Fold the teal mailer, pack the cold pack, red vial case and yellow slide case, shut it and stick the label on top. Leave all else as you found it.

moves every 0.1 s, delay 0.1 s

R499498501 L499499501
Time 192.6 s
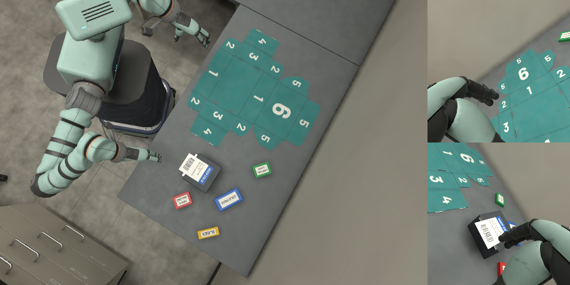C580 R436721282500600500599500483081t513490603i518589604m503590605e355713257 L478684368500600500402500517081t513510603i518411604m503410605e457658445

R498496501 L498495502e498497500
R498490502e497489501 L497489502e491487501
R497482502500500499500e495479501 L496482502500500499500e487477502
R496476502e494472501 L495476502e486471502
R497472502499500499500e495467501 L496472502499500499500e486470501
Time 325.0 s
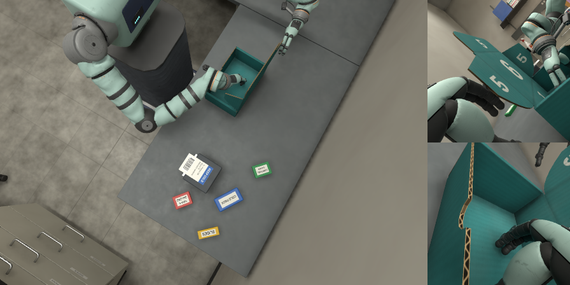C580 R516764364500600501593499536063t512501604i518577605m503576605e433726315 L562738392477580444529560574045t513489604i517432605m504432606e519719469

Rm500501501 L460499508500488500500
L459500497500487501500
Rt502501500m501502501 L462500483500487500500
L468499471500486500500i502497500
Rm501503501 L481499463500485501500i502496500
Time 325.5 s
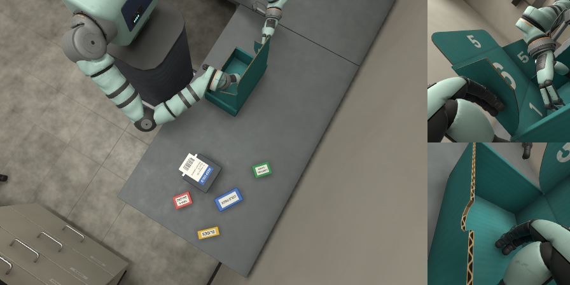C580 R516764364501600500593499536063t511501604i517577605m503576605e433726315 L542738388493580441509560580043t513489604i517433605m503434605e503732484

Rt503501500 L492499460500485500500i501498500
L504499468500490500500
R498508499t503501501i501500500m502503502 L510499481500496500500m500496500
R498508499500500500500 L498498499503499500500i499501500
R498508500t503501501 L480496514506501500500
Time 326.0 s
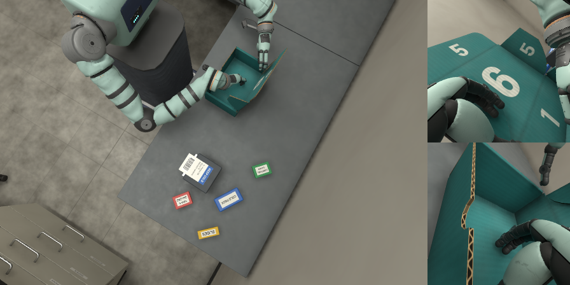C580 R516764364501600500593499536064t513501604i518577605m504576605e433726315 L542737376502581441497559581045t513489604i518431605m504433605e503734478

L471495521509501500500m500496500e497495524
Ri499500500 L471495521512501500500e501492523
Rm500504501 L475495517514501501500m500498500e508487518
L480495514514501501500
L489497509509501501500m500501500
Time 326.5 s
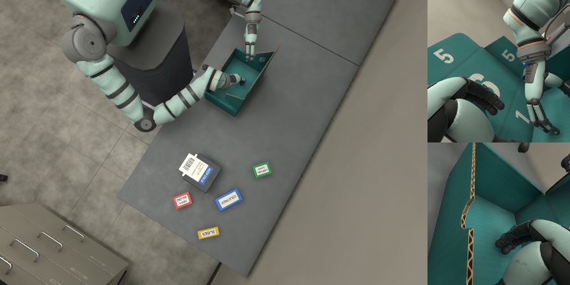C580 R516764364501600500593499536063t512501605i517577605m504577605e433726315 L528735387501592460498540592046t513490604i517432605m504429605e505729489

Rm500504501 Lm500502500
L499499500
Rm500505501
Lm500501500
hold
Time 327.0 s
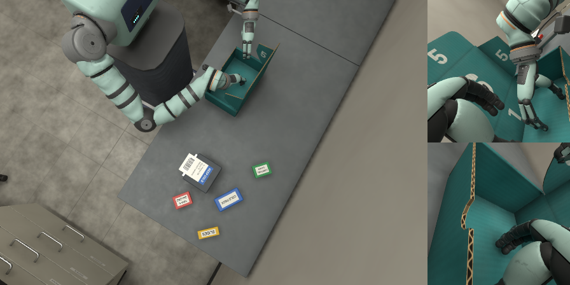C580 R516764364501600500593499536063t512501605i517577605m504577605e433726315 L527735388500593462498538593045t513490604i517432605m504431605e506728490

Rt503501500
R498503500t503498500i500503500m500509501 L501499504501502500500t500503500i500496500m500497500
R498483500t504494500i500506500m501513501 L505497520503508499500t500509500i500491500m500491500
R498460500t503492500m501514500 L509495537504514499500t500512500i500488500m500488500
R495446498500502500500t499495500m500503499 L513494546504516500500e503476527
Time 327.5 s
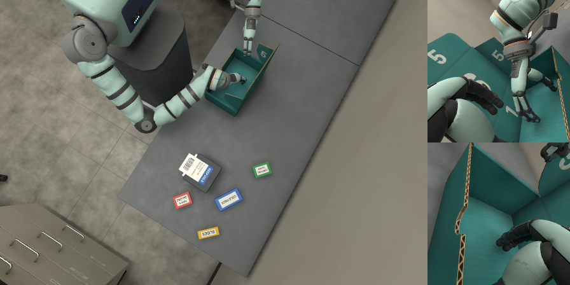C580 R516756364501600500593499536077t516496605i517583605m504588606e434723313 L529735396497594466509534594060t513496605i517424605m504424605e507722497

R487449495500505500500t497498500m499496499 L516494549503514500500e500480523
R472467486500511500500 L521495548502511500500e498482521
R460484478501516500500t498501500 L525497546501509500500e499484517
R455492474501518501500 L526497545501507500500e500485514
R457494472500519501500 L527498545501506500500
